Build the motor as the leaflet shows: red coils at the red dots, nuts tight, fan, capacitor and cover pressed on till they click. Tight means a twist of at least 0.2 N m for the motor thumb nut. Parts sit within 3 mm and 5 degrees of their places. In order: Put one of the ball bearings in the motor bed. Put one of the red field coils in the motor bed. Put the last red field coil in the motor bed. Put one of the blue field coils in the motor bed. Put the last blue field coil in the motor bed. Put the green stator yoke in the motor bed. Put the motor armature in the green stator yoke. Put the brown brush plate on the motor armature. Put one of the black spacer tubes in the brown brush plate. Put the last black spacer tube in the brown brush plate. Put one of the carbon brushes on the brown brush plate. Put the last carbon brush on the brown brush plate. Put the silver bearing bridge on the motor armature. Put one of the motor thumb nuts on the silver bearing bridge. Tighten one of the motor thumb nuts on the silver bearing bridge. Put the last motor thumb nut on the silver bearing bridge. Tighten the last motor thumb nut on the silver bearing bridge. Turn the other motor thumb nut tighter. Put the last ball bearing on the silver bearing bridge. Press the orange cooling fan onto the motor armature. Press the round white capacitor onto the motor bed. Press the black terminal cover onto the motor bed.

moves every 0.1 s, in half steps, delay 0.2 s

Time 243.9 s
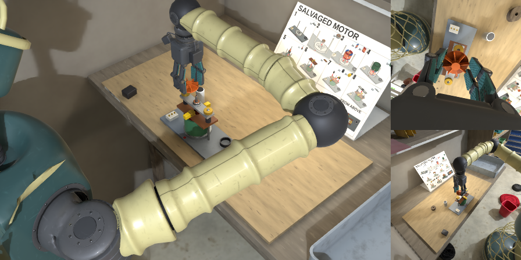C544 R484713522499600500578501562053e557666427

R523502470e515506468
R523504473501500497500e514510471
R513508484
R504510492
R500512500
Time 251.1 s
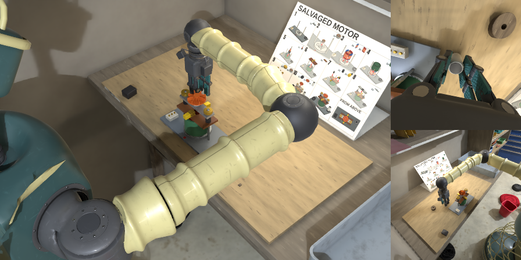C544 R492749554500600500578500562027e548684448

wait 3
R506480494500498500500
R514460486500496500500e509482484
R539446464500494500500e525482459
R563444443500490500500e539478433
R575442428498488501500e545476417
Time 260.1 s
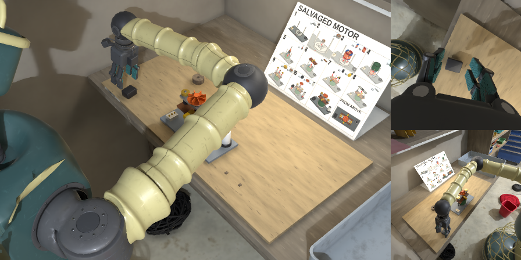C544 R427744567484598514566500575058e522683476

R505532497e505516497
R502526499e499518503
R499524498
R500514500
R500506500
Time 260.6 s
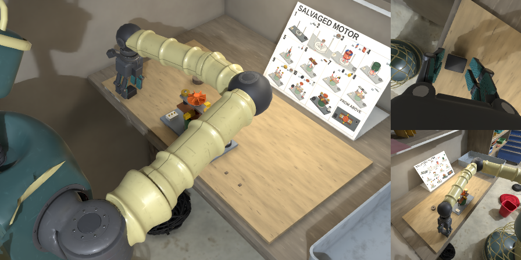C544 R429753565484598514567500574058e525688474

hold
hold
R499500498500500500460
R500500500500500500460
R500500500500502500460
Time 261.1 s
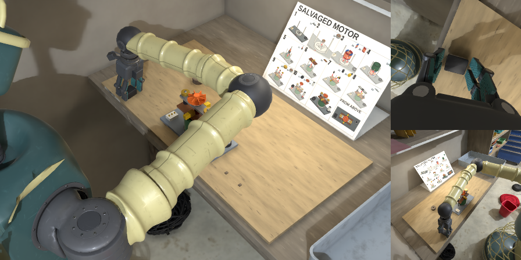C544 R429755565484598514567500574058e525689474

R500500500500502500490
R500500500500500500490
R500500500500498500490
hold
hold
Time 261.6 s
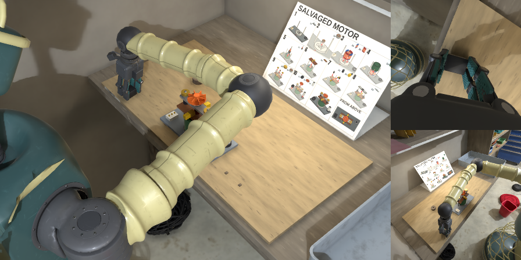C544 R430755565484598514567500574043e525689474

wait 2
R502482496500494500500
R511468491500482500500
R523470480500454500500e521498481
R532482472497428499500e528520477
R537488468498416501500e526518478
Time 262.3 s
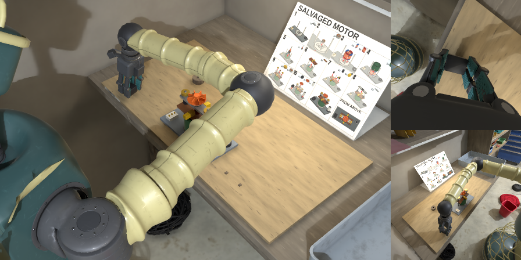C544 R431750564483598513559500581043e526686473

R537488468500414500500e523510480
R535486467500414500500e519510482
R537486466499412498500e512512489
R538490467499412498500e511510491
R538490467499414498500e509504492
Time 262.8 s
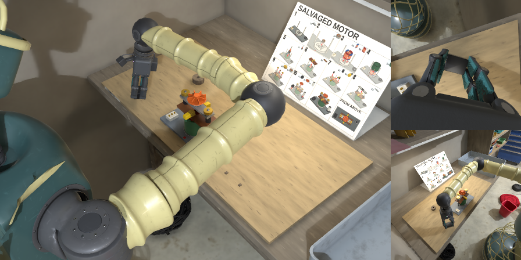C544 R441747555479598497484500599043e532690468

R537490466499414498500e507498493
R538488467500414500500e507496493
R538486467498414501500e507496493
R538486467499414498500e507494493
R537488468499414498500e508474490
